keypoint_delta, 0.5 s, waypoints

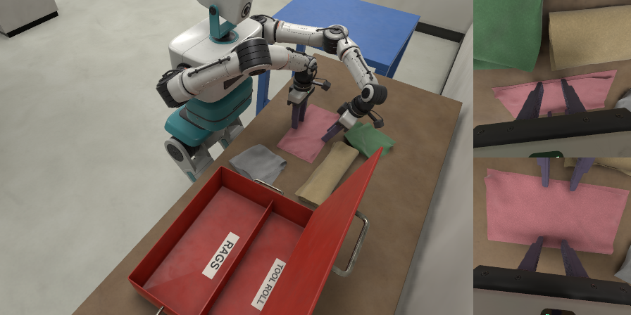R 249 884 938, 5 100 -4, -58 -1 -82, 42. L 357 883 867, -32 92 21, -57 -1 -82, 42. Base. Camera 904, 0 76 65, 100 -1 0

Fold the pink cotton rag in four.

R500508500496500494505500505 L500507499505500506497500495 B500500500
